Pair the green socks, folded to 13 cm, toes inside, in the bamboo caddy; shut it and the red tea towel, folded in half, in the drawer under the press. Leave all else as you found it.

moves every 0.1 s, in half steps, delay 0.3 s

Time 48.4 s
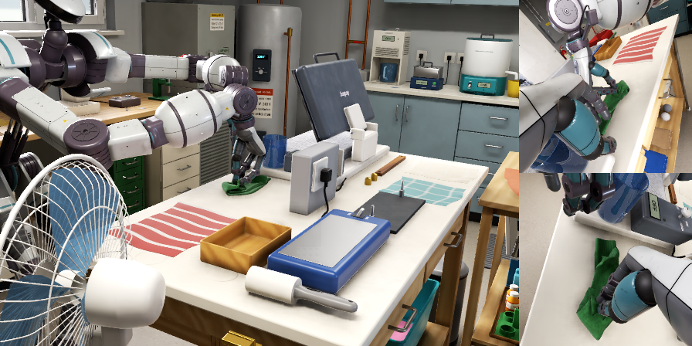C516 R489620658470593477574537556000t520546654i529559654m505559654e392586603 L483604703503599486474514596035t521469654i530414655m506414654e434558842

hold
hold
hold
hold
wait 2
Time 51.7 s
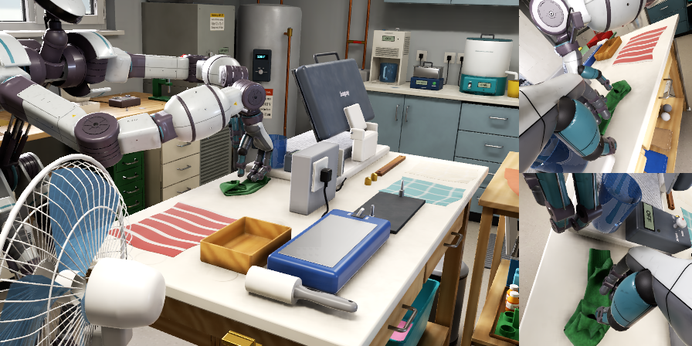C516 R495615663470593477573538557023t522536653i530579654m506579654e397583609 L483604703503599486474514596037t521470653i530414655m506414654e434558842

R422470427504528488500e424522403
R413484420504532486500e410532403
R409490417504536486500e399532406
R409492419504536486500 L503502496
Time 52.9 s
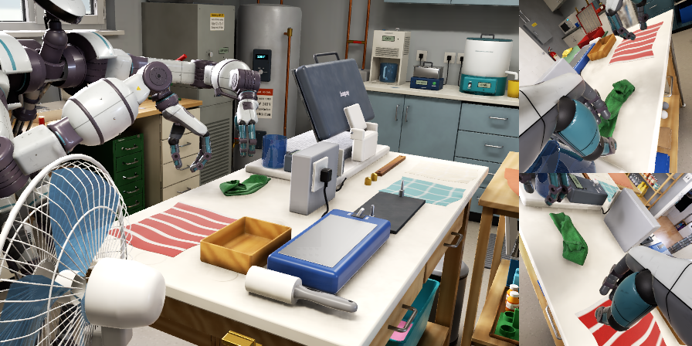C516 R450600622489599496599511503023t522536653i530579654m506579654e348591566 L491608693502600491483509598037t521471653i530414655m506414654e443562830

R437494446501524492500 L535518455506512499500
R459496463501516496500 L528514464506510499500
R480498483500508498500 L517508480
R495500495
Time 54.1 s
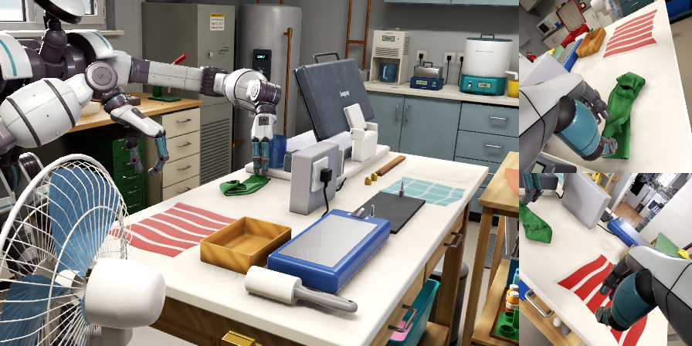C516 R429598603500600500597500475023t522536653i530579654m506579654e313589555 L503618681501600497496503600037t521471653i530414655m506414654e455567810

L500524500
L500522500e497502504
L500514500
hold
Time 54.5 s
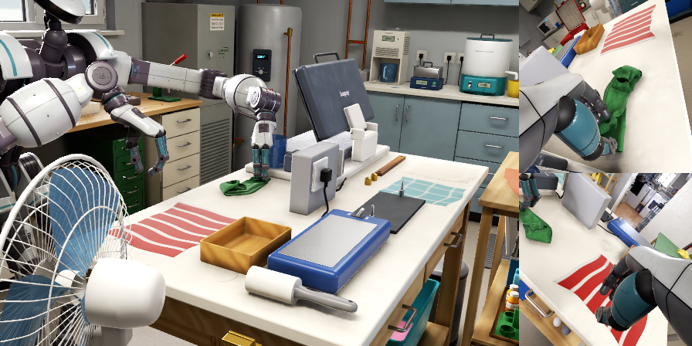C516 R429598603500600500597500475023t522536653i530579654m506579654e313589555 L503623682501600497496503600037t521471653i530414655m506414654e454569811

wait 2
L500508498t500496500i500503500m500503500
L501508496t500494500i500505500m500505500
L501508494
L501508494t500494500i500505500m500505500
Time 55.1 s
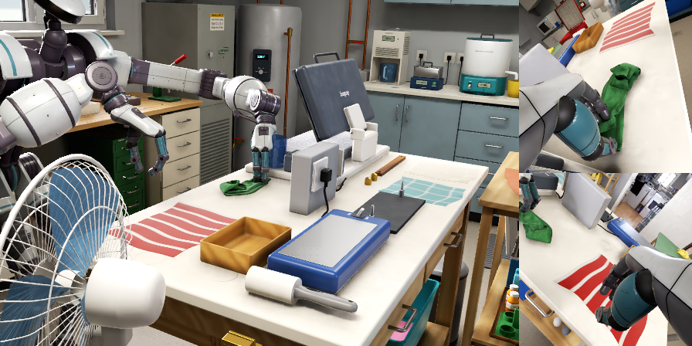C516 R429598603500600500597500475023t522536653i530579654m506579654e313589555 L503625682501600497496503600037t521471653i530414655m506414654e454569811

L499508494t500495500i500505500m500505500
L499508494t500495500i500505500m500505500
L501508494t501495500i500505500m500505500
L501508494t501494500i500505500m500505500
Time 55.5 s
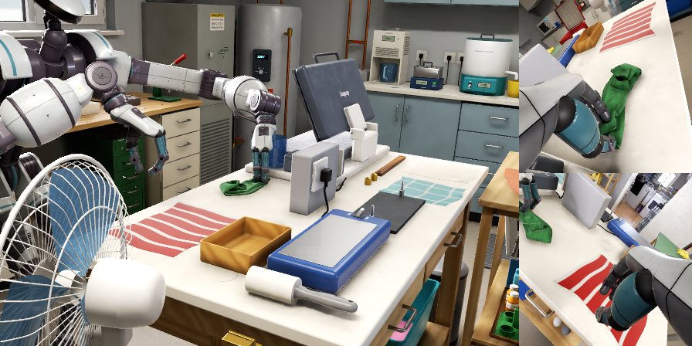C516 R429598603500600500597500475023t522536653i530579654m506579654e313589555 L503625681501600497496503600027t521466654i530418655m506419654e454570810

L501508494t500494500i500505500m500505500
L501508494t500494500i500505500m500505500
L501508494t500494500i500505500m500505500
L501508494t500494500i500505500m500505500
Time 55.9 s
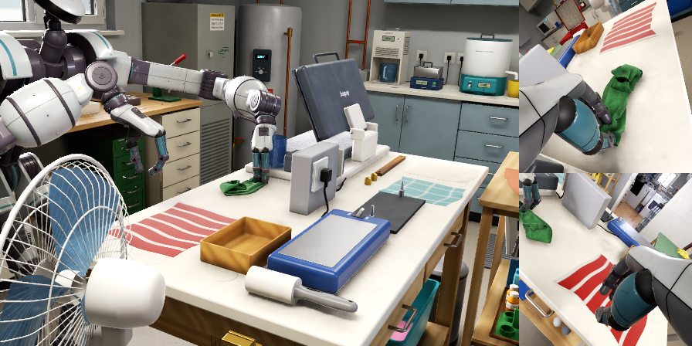C516 R429598603500600500597500475023t522536653i530579654m506579654e313589555 L503625680501600497496503600015t521460654i530424655m506425655e454570809

L499508494t500493500i500506500m500505500
L499510494t500493499i500506500m500506500
Lt501497499i500506500m500506500
L500510498i500507499m500507499
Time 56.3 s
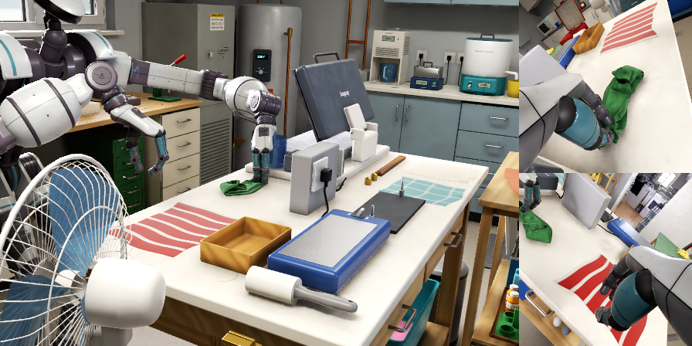C516 R429598603500600500597500475023t522536653i530579654m506579654e313589555 L503625678501600497496504600004t521454654i530430655m506431655e455570808

Lt501487497i500506498m501504498
Lt502475492i499512494m501506496
Lt504464487i499518492m501508495
Lt504463485i499521490m501510494
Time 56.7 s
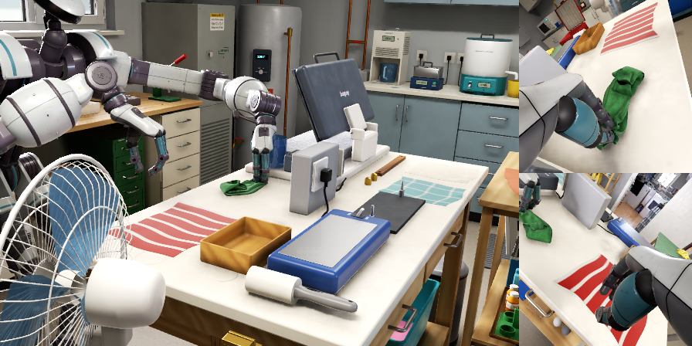C516 R429598603500600500597500475023t522536653i530579654m506579654e313589555 L503625677501600496496504600000t521455655i530435656m505436656e455570807

hold
L498508498
L497494495
L495480491
L496468487
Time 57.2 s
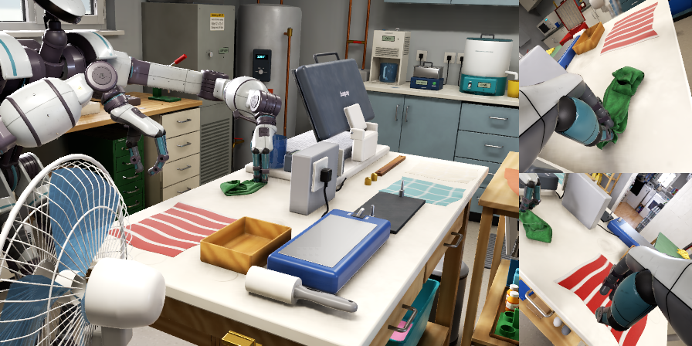C516 R429598603500600500597500475023t522536653i530579654m506579654e313589555 L503625678501600497496503600000t520452654i529434655m506435655e455570807

L496466489
L497478493
hold
hold
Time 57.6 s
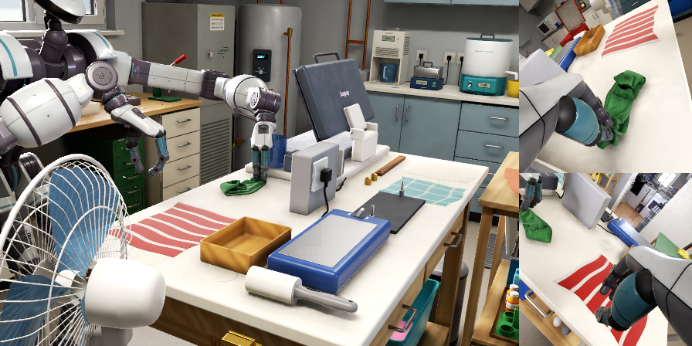C516 R429598603500600500597500475023t522536653i530579654m506579654e313589555 L503622676501600497496503600000t520452654i529434655m506435655e456569806

hold
L500500500
hold
L497494495504506499500
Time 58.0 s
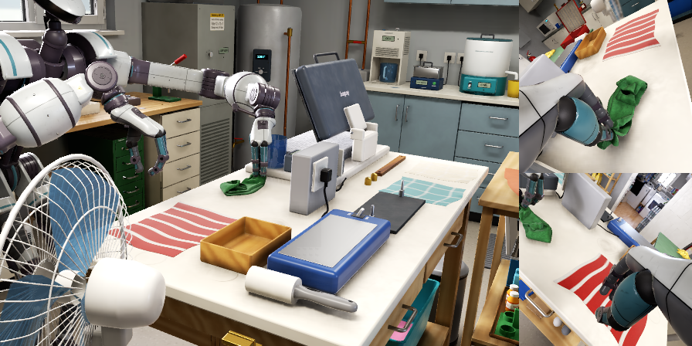C516 R429598603500600500597500475023t522536653i530579654m506579654e313589555 L502619675501600497496503600000t520452654i529434655m506435655e456568806

L493490491509512495500e512484477
L491484482515518494500e518476464
L487482478519522493500
L484482473524526491500
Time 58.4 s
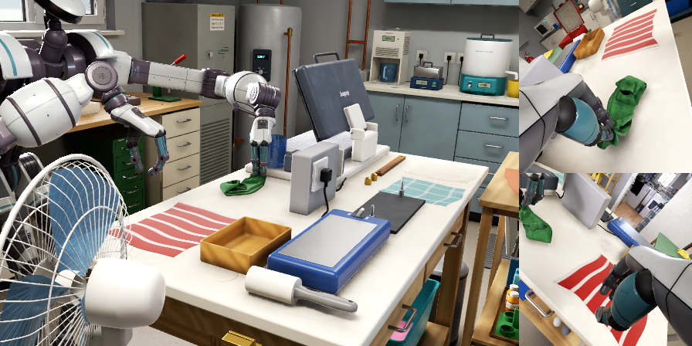C516 R429598603500600500597500475023t522536653i530579654m506579654e313589555 L502618675501600499499501600000t520452654i529434655m506435655e456568805

L484482473524526489500
L482482471524526489500
L480486471524526491500
L479486468524526491500
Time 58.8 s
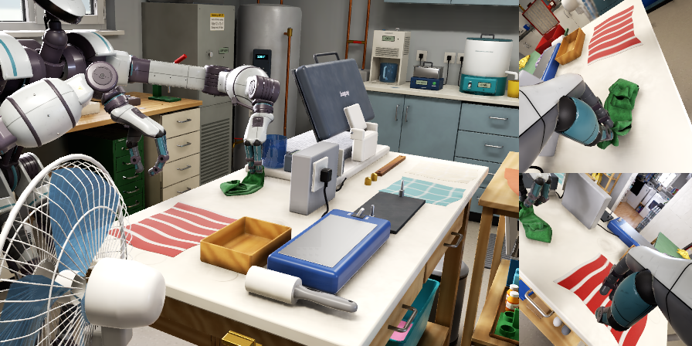C516 R429598603500600500597500475023t522536653i530579654m506579654e313589555 L499615671508599512515487598000t520452654i529434655m506435655e461564796

L478490470524526489500
L476492470524526489500
L476498472524526491500e510472433
L478502472524526491500
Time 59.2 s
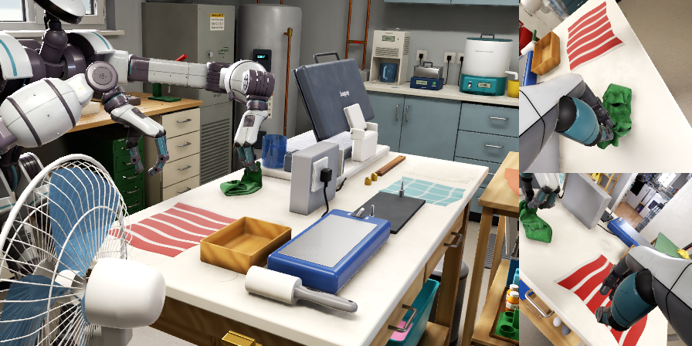C516 R429598603500600500597500475023t522536653i530579654m506579654e313589555 L496612666517595524529472591000t520451654i529434655m506435655e464559783

L478506474522526491500
L475512476522526491500
L475514478524526489500
L475516478524526489500
